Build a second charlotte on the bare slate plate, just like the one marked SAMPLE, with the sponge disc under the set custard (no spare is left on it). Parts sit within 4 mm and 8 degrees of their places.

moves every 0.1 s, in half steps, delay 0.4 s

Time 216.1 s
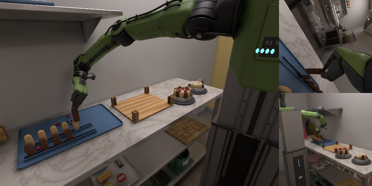C523 R419582400454582465560500420000t515535624i516555626m506544563r490543555e482504418

B486500485
B476501474
R507498509t503511497 B467501465
B458502457
B450502448
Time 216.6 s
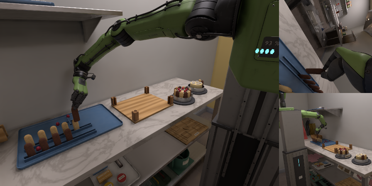C523 R419582401454582466559500420000t515535624i516555626m506544563r490543555e482504419

R504496502 B444503441
B439504434
R505498503 B435504430
B431504428
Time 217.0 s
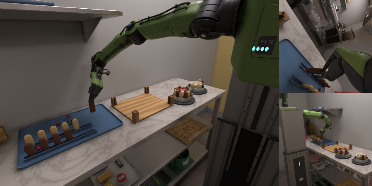C523 R435583428451582470551499414000t516534625i516555626m506544563r490543555e500504438

B430505426
B431505425
B432505428
B435504433
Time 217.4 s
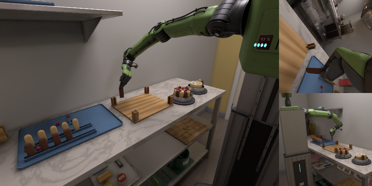C523 R473583473446582480534499406000t516534625i516555626m506544563r490543555e538504471

R498498497 B440504436
B446503443
B452503450
R495500497502500499500 B461502459
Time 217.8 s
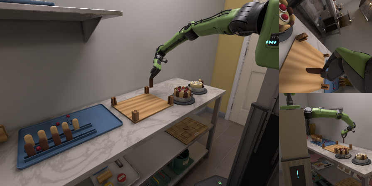C523 R526582516443582492512499401000t516534625i516555626m506544563r490543555e589504499

R495500497t501511497 B470502468
B479501478
B489501489
R492500496 B496501492
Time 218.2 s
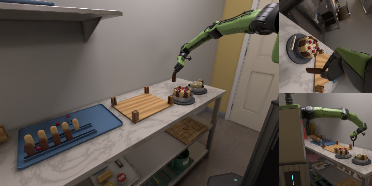C523 R575582540442582503494499400000t516534625i516555626m506544563r490543555e633504513

B500501482
R497500500 B501501469
B501501465
B500501477
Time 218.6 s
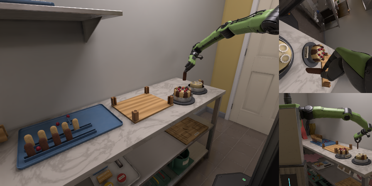C523 R595582547443582507487500401000t516534625i516555626m506544563r490543555e652504516

hold
R495498497
hold
hold
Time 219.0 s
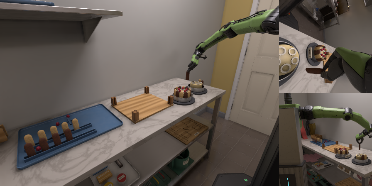C523 R605582553444582511481500402000t516534625i516555626m506544563r490543555e660503518

hold
R517498512500504500500 B500500500
R529496523500508500500
R546496538503512500500
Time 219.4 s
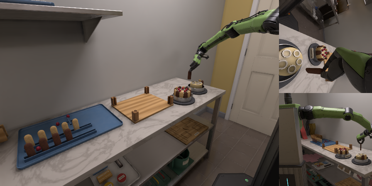C523 R607582553444582512479500402000t516534625i516555626m506544563r490543555e662503518

R559494545503516500500
R562494545503516500500
R553494537503514500500
R538496526503510500500
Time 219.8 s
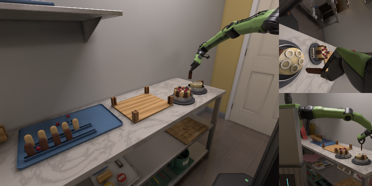C523 R611582556444582513476500403000t516534625i516555626m506544563r490543555e663504518

R522498515503506500500
R509500505502504499500
hold
R500500500
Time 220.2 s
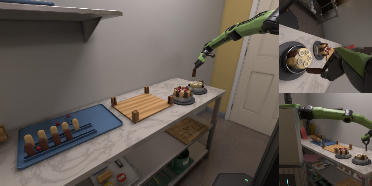C523 R623581565446582521466502406000t516534625i516555626m506544563r490543555e667508517

hold
R500498500
R500488500e500490500
R499476498e500478500
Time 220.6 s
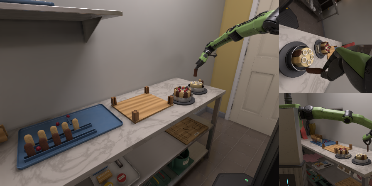C523 R626581568447582524463503407000t516534625i516555626m506544563r490543555e668509517

R499472498e500472500
R500480497e500480500
hold
hold
hold
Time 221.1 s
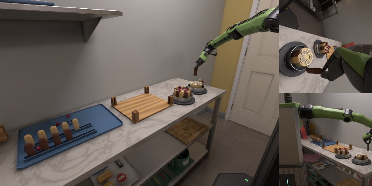C523 R626577568447582524463503407000t516534625i516555626m506544563r490543555e668507517

hold
hold
R506506498
R510516497503502500500
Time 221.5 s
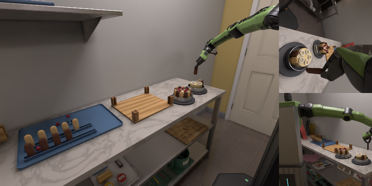C523 R626576568447582524463503407000t516534625i516555626m506544563r490543555e668504517

R517528496503504500500
R520532497503504500500
R517526496503504500500
R510516497
R506508498
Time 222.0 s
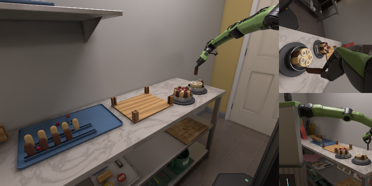C523 R627577567447581525462503407000t516534625i516555626m506544563r490543555e669505517

hold
R500500500
hold
hold
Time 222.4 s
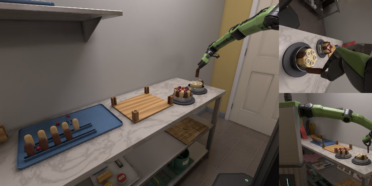C523 R630583567448581527460505409000t516534625i516555626m506544563r490543555e672507516

R500510500e500510500
R500526500e500526500
R500540500e500540500
R500544500e500544500
R500540500e500540500
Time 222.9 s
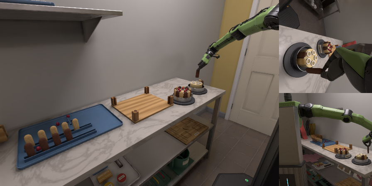C523 R631583567448581527460505409000t516534625i516555626m506544563r490543555e672507516

R500524500e498526501
Rt500511497
hold
hold
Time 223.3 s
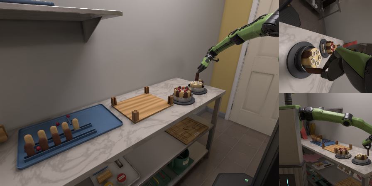C523 R631592567448581527460505409000t516534625i516555626m506544563r490543555e672515516

hold
hold
R498496494497498500500
R494492489496498501500
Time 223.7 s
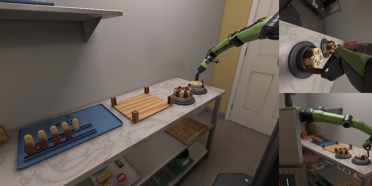C523 R631594567448581527460505409000t515535625i516555626m506544563r490543555e672518516

R493492488494498502500
R495494491496498501500
R498496494497498500500
hold
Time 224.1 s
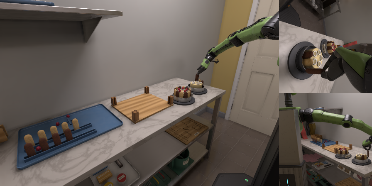C523 R630593566448581526461504408000t515535625i516555626m506544563r490543555e672518516

hold
hold
R500504500
R500518500t502511497e500518500
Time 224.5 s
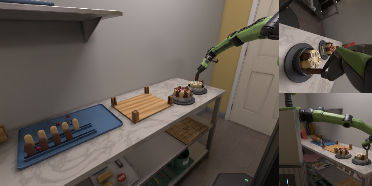C523 R629592565447582523462501408000t515535625i516555626m506544563r490543555e672518516

R500534500e500534500
R500544500e502544499
R500548500e502546499
R500542500e500544500
R500528500e500532500
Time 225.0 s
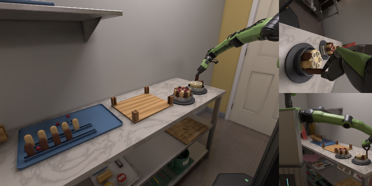C523 R629595564447582523462501408000t515535625i516555626m506544563r490543555e671519516

hold
hold
hold
hold
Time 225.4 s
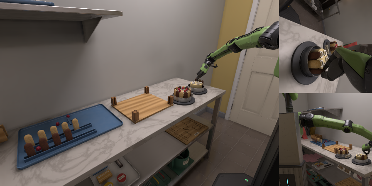C523 R629605565447582523462501408000t515535625i516555626m506544563r490543555e672529516

Rt502510497i501490497
Rt501505499i501495499
Rt500499500i500501500
Rt500498500i500502500
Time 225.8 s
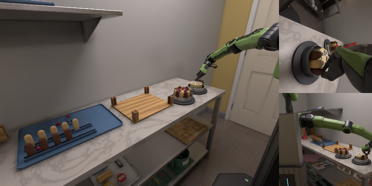C523 R629605565447581523462501408000t515535625i516555626m506544563r490543555e671530516

Rt500497500i500503500
Rt500496500i499504500
Ri499505500m500499503r500499503
Rt500500499i499504499m500500504r500498506
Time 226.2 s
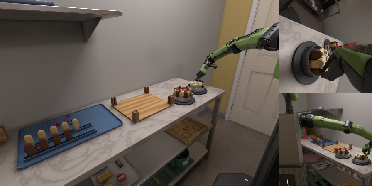C523 R629605565447582523462501408002t515533625i516556626m506545563r490543555e671530516

Rm500498506r500497507
Rm500500507r500498506
Rt500501500m500501504r500500505
Rm500501504
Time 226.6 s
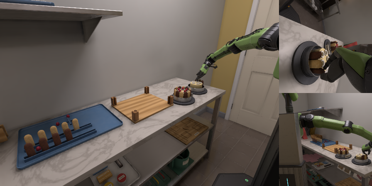C523 R629605565447582523462501408008t515529625i516560626m506544565r490542557e672530516

hold
Rr500500501
Rm500500502
hold
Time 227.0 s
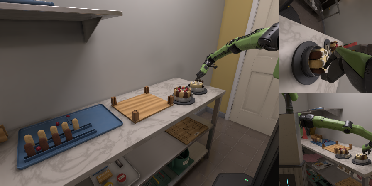C523 R629605565447582523462501408007t515531624i515562625m506544571r490540565e672530516

R500492500e500494500
R500480500e500480500
R499468498e500468500
R500468497e502468499
R500480497e502480499
hold
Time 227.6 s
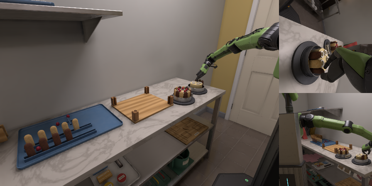C523 R629604565447582523462501408006t515532624i515562625m507544575r490540566e671530516

hold
hold
hold
hold
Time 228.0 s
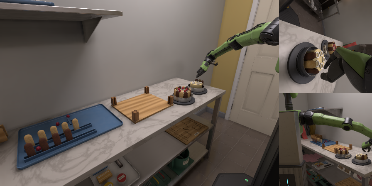C523 R629599564447581523462501408006t515532624i515562625m507544575r490540566e672524516

B500500506
B500500521
R497500500 B500500537
B500500545
B500500539
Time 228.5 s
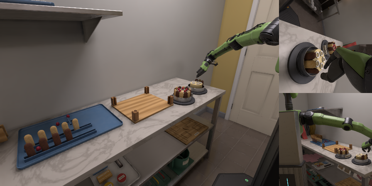C523 R629599564447582523462501408006t515532624i515562625m507544575r490540566e672524516

B500500522
B503500508
R507500502 B509500506
B518500512
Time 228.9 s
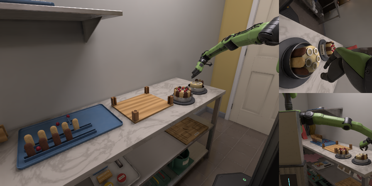C523 R614599559445581518470501404006t515532624i515562625m507544575r490540566e660524515

R493500498 B527500519
R489500496 B535501525
B543501532
B550502536
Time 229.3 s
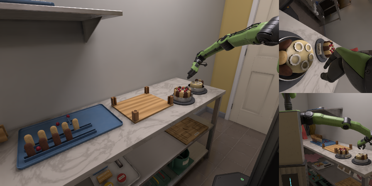C523 R605599556444581515475501403006t515532624i515562625m507544575r490540566e653524514

B555502540
B560502544
B565503547
R498498497 B568503550
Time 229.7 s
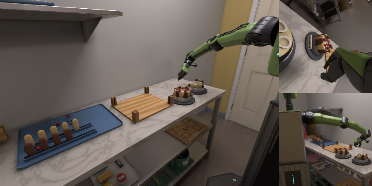C523 R578599548443581511482501402006t515532624i515562625m507544575r490540566e630524509

B570503551
B571503552
B571504553
B570504552
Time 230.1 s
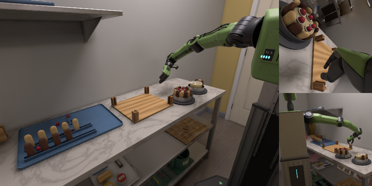C523 R534599529442581503495501400006t515532624i515562625m507544575r490540566e590524497

B568503549
B565503546
B560503544
B555502540
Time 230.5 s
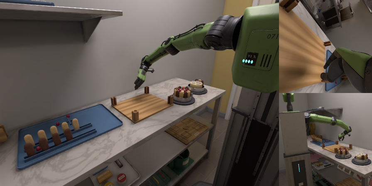C523 R483599498442582494511501401006t515532624i515562625m507544575r490540566e544524476

B549502534
R504498502 B542502530
B534501525
B526501518
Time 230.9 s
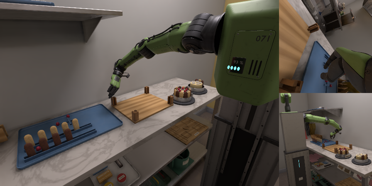C523 R442599463444582486525501403006t515532624i515562625m507544575r490540566e506524450

R507500505 B518501512
B509501507
hold
R502498503
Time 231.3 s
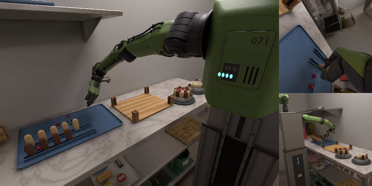C523 R418599437446582481534501406006t515532624i515562625m507544575r490540566e482524431

hold
hold
R499498496t500498500i500501500 B500500500
R496494485500494500500t500495500i500504500
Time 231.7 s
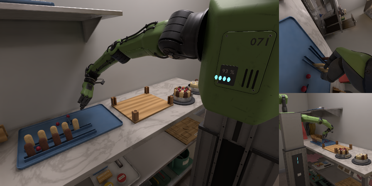C523 R413599431446582480536501407006t515532624i515562625m507544575r490540566e477524426

R490486472500488500500
R484478454499480498500
R481472441500476497500
R483474440500476497500
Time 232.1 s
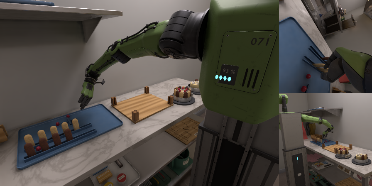C523 R413599431446582479536501407007t515531624i515562625m507544575r490540566e477524426

R487478449500478500500
R491482463500484500500
R495488478500492500500
R498494491500496500500
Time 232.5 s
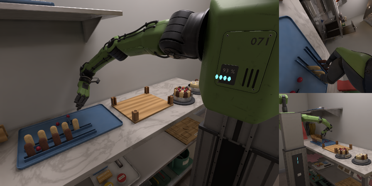C523 R410595423450582473548500412013t515527624i515566625m507544575r490540566e473520423

R500498497
hold
hold
R500504500
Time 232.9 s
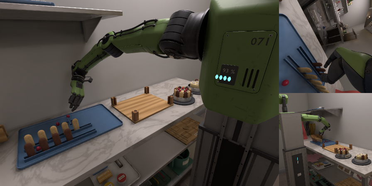C523 R408591414454582467558500419013t515527624i515566625m507544575r490540566e469516420

R500516500e500518500
R500534500e500536500
R500546500e500546500
R498552501e501546502
R500554500e501546502
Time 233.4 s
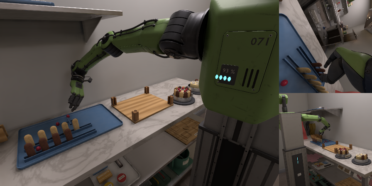C523 R408591414454582467559500419013t515527624i515566625m507544575r490540566e469516420

R500546500e500546500
R500534500e499542498
R497516500e499524498
R499504498
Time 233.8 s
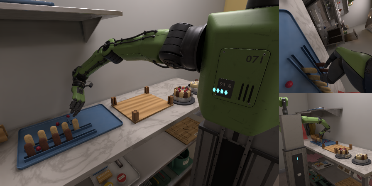C523 R408601414454582467559500419013t515527624i515566625m507544575r490540566e469524420

hold
hold
hold
Rt500502500i499499500
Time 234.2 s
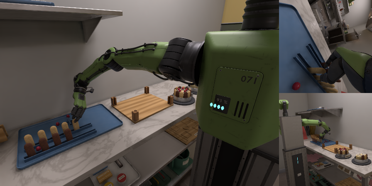C523 R408608414454582467559500419013t515527624i515566625m507544575r490540566e469533420

Rt500505500i500496500
hold
Rt500504500i500495500
Rt500504500i500496500
Rt500504500i500496500
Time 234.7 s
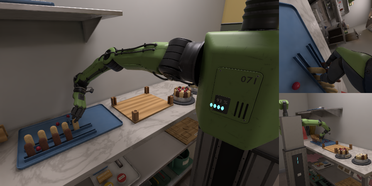C523 R408608414454582467559500419012t515528624i515566625m507544575r490540566e469532420

Rt500504500i501495500
Rt500504500i501495500
Rt500501500i500498500
Rt500504498i500496498m500500499r500500499
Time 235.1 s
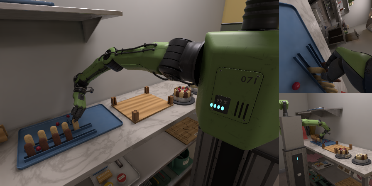C523 R408608414454582467559500419004t515533624i516560625m507544575r490540566e469532420

Rt501509497i501492497m500500497r500500497
Rt501510497i501491497
Rm500500497r500500497
Rt501509497i502491497m500500497r500500497
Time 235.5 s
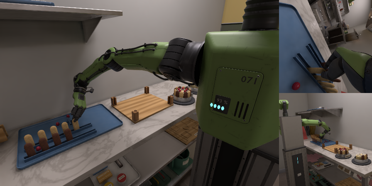C523 R408608414454582467559500419001t515535625i516558626m507544575r490540566e469532420

Rm500500497
Rm500500497r500500497
hold
Ri501491497m500500497r500501497
R500494500e500494500
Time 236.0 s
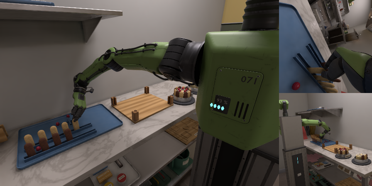C523 R408608414454582467559500419000t515536624i516557625m507544571r490540562e469532420

R500480500e500480500
R502464499m500500497r500501498e500466500
R502450499e500456500
R502442499e499452498
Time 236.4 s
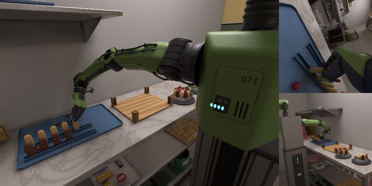C523 R408608414454582467559500419000t515536624i516557625m507544567r490541558e469532420

R502446499m500501498r500501499e499454498
R502450499e500456500
R502452499e500456500
R503452498e500456500
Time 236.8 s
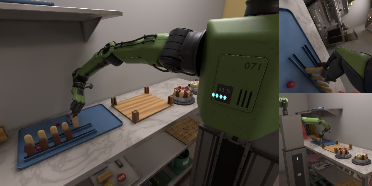C523 R408599414454582466559500419000t515536624i516557625m507544564r490542556e469526420

R503456498e500456500
R503466498e502458503
R503482500
hold
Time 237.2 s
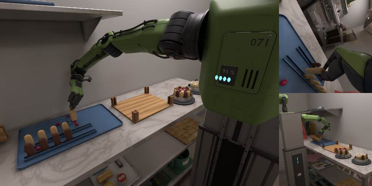C523 R408589414454582466559499419000t515536624i516557625m507545563r490543556e468516420

hold
hold
hold
hold
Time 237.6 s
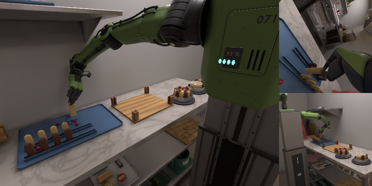C523 R409583414454582467559500419000t515536624i516557625m507545563r490543556e469507420

B498500499
B493500497
B486500494
B478500491
B471500488
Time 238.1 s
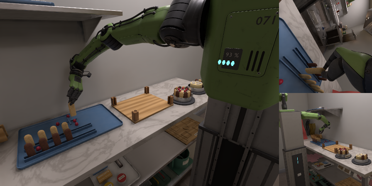C523 R408583414454582467559500419000t515536624i516557625m507545563r490543556e469508420

R504498502 B465500485
B460501482
B454501480
B449501479
